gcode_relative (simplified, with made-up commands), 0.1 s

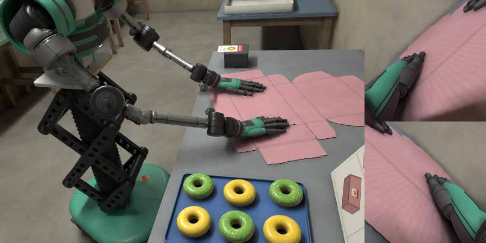R 662 -114 747, 33 19 -93, 78 49 38, 32, tips 56 104 74, 26 146 93, 4 157 97, -18 147 94, -40 123 85. L 591 143 747, 38 2 -92, -92 -6 -39, 32, tips 55 -104 74, 26 -146 94, 4 -157 98, -18 -147 94, -39 -124 85. Base. Camera 624 -989 1442, -21 80 -56, 98 19 -10

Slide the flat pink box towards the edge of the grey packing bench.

T1 G91 G1 X-15.3 Y-1.8 Z-0.1 A-0.1 B0.0 C-1.4 S27.9
T1 M100 (index) -0.2 -1.0 -0.1
T1 M100 (middle) -0.1 -0.9 0.7
T1 M100 (ring) -0.2 -0.2 1.2
T2 G91 G1 X-10.4 Y-1.4 Z1.0 A0.0 B0.1 C-1.3 S17.1
T2 M100 (index) 0.2 1.0 0.0
T2 M100 (middle) 0.0 1.9 2.2
T2 M100 (little) -0.2 -1.0 -1.0
